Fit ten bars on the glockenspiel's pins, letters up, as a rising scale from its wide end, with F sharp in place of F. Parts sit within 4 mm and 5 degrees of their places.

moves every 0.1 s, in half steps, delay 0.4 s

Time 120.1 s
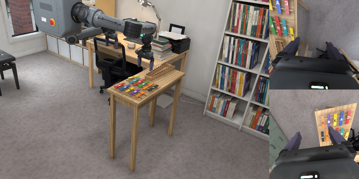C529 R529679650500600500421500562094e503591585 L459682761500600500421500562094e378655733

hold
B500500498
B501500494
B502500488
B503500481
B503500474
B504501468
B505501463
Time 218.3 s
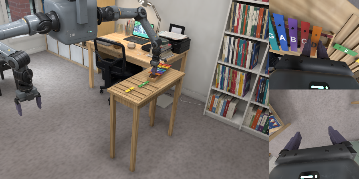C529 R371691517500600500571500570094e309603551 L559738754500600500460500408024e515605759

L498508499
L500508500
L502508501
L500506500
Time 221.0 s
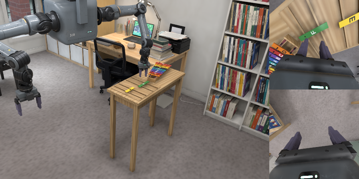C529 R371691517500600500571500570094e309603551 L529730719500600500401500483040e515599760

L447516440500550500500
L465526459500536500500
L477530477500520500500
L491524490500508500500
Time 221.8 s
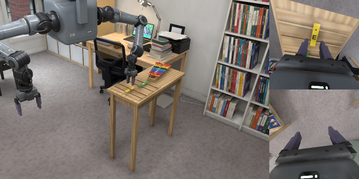C529 R370691517500600500571500570094e309603551 L504735691500600500421500561040e518621751

L500516500
L498534499
L498544499
L500544500
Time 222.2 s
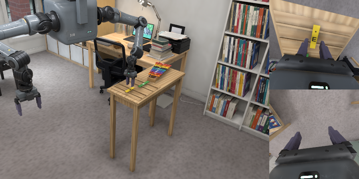C529 R371691517500600500571500570094e309603551 L504737690500600500421500562040e518623750

L500532500
L500518500500500500474
L500508500
L500502500
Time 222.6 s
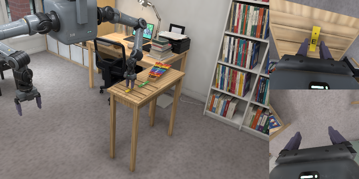C529 R370691517500600500571500570094e309603551 L504743690500600500421500562040e518627748

hold
hold
hold
hold
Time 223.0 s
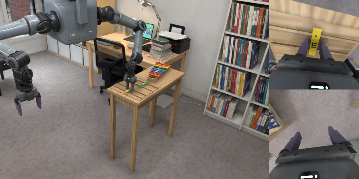C529 R371691517500600500571500570094e309603551 L504748690500600500421500562040e517630747

hold
L500498500
L500486500
L502470501
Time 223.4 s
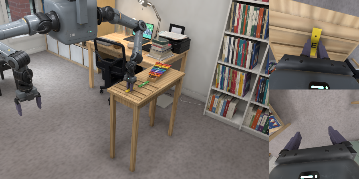C529 R371691517500600500571500570094e309603551 L504748690500600500421500562024e517630747

L504452502500498500500
L506440507500494500500
L519442521500480500500
L536452537500464500500
L554470556499446502500
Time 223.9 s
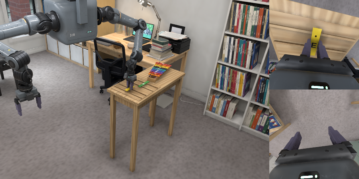C529 R371691517500600500571500570094e309603551 L504744690500600500421500561024e517628748

L567488572499432502500
L575498578500426500500
L576500581500424500500
L576500581500422500500
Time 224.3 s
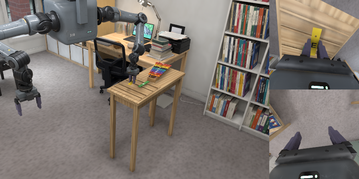C529 R371691517500600500571500570094e309603551 L510732696500600500410500544024e518616753

L578500582501422498500
L578500582501424498500
L575500583500424500500
L573500579500424500500
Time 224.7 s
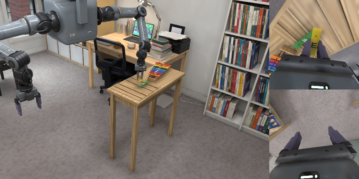C529 R371691517500600500571500570094e309603551 L526731714500600500401500488024e516603759

L569500573500430500500
L557506559500444500500
L544514545501456498500
L526522526501472498500
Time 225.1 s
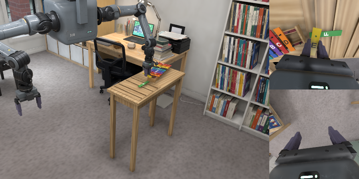C529 R371691517500600500571500570094e309603551 L543731732500600500425500434024e514598760

L512524514502488501500
L504518506502496501500
L502508501
hold
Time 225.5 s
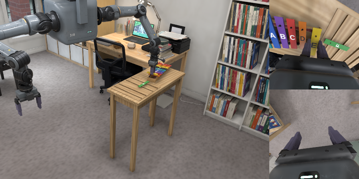C529 R371691517500600500571500570094e309603551 L554734744500600500457500410024e515600760

hold
hold
L500502500
L503504499
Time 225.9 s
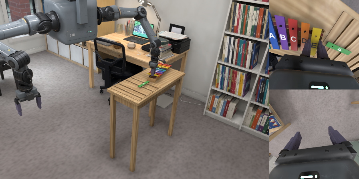C529 R371691517500600500571500570094e309603551 L555737746500600500460500408024e515604759

L503508499
L503510499
L500510500
L500508500
L500508500
L500510500
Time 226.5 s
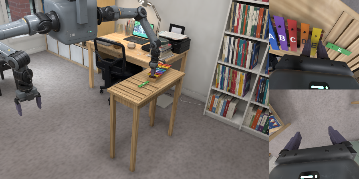C529 R371691517500600500571500570094e309603551 L555738745500600500460500408024e516605758

L500508500
L500506500
L499504502
hold
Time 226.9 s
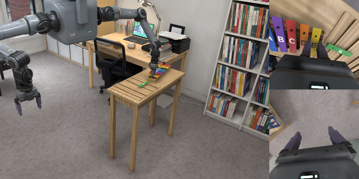C529 R371691517500600500571500570094e309603551 L555740745500600500460500408024e516607758

L500502500
hold
hold
L500500500
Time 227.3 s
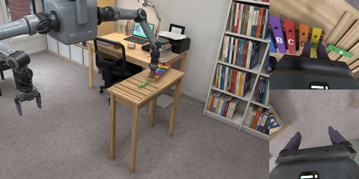C529 R371691517500600500571500570094e309603551 L555741745500600500460500408024e516608758

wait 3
L500500500500500500510
L500500500500500500504
L500498500
L500492500
L500480500
L498466499
L494454498500498500540
L489446495500498500540
L486444492500500500540
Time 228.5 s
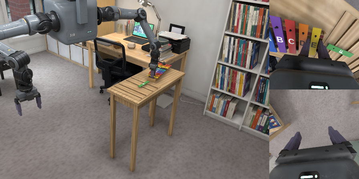C529 R370691517500600500571500570094e309603551 L555740745500600500460500408028e516608758

L481442489499500502540
L477444488499500502540
L474448489500500500540
L476458490500500500531
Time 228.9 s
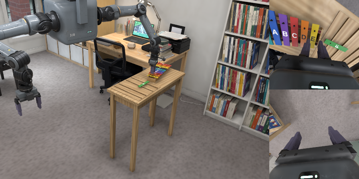C529 R371691517500600500571500570094e309603551 L553729745500600501461501408028e515599760

L482472492
L490482493
L495492496
hold
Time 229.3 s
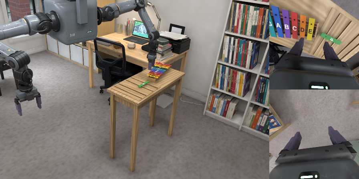C529 R371691517500600500571500570094e309603551 L548717742500600501461501408068e512587762

hold
hold
hold
hold
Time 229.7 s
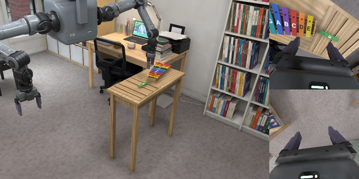C529 R371691517500600500571500570094e309603551 L546714741500600500461500408094e510582763

hold
hold
hold
hold
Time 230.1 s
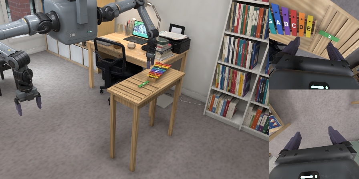C529 R371691517500600500571500570094e309603551 L546714741500600500461500408094e510582763

hold
hold
hold
hold
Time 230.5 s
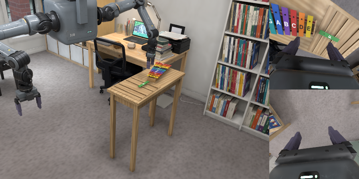C529 R371691517500600500571500570094e309603551 L546714741500600500461500408094e510582763

done
